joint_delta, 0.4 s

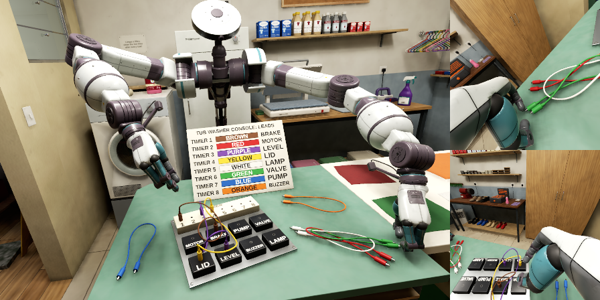R joints 137 49 -138 97 101 -17 52, 811 -222 220, 0 50 -87, 100 -1 -1, 14, tips 21 34 153, 23 82 155, 9 54 92. L joints 96 41 -98 49 109 -36 -25, 940 408 9, 0 0 -100, -92 40 0, 11, tips 24 -35 133, 26 -78 135, 9 -54 93. Torso joints 511. Base. Camera 1442 -127 536, -93 8 -35, 11 99 -7

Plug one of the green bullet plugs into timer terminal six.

R499499501498502499498500t500500500i500500500m500500500 L489492508485504502488499t500498500i499499501m500500499 B500500500
